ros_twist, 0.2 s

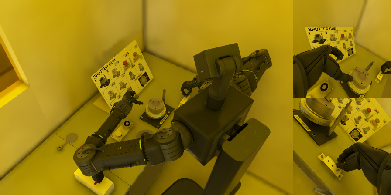R 408 -312 67, 0 0 -100, 90 43 0, 2, tips 12 31 105, 20 44 105, 5 46 106, -8 35 51, -18 33 46. L 468 29 231, -9 -76 -64, -99 12 0, 65, tips 13 -1 105, 20 -78 106, 6 -78 105, -8 -34 56, -18 -33 50. Base. Camera -237 588 1249, 50 -44 -75, -66 -75 0

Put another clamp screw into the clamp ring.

right_twist: {linear: {x: 0.003, y: 0.027, z: 0.180}, angular: {x: -0.01, y: 0.00, z: 0.50}}
right_gripper: {position: 0.000}
right_thumb: {thumb_x: 0.000, thumb_y: 0.000, thumb_z: 0.000}
right_index: {index_x: 0.000, index_y: 0.000, index_z: 0.000}
right_middle: {middle_x: 0.000, middle_y: 0.000, middle_z: 0.000}
right_ring: {ring_x: 0.000, ring_y: 0.000, ring_z: 0.000}
right_little: {little_x: 0.000, little_y: 0.000, little_z: 0.000}
left_twist: {linear: {x: 0.000, y: 0.000, z: 0.000}, angular: {x: 0.00, y: 0.00, z: 0.00}}
left_gripper: {position: 0.065}
left_thumb: {thumb_x: 0.000, thumb_y: 0.000, thumb_z: 0.000}
left_index: {index_x: 0.000, index_y: 0.000, index_z: 0.000}
left_middle: {middle_x: 0.000, middle_y: 0.000, middle_z: 0.000}
left_ring: {ring_x: 0.000, ring_y: 0.000, ring_z: 0.000}
left_little: {little_x: 0.000, little_y: 0.000, little_z: 0.000}
cmd_vel: {linear: {x: 0.000, y: 0.000}, angular: {z: 0.00}}
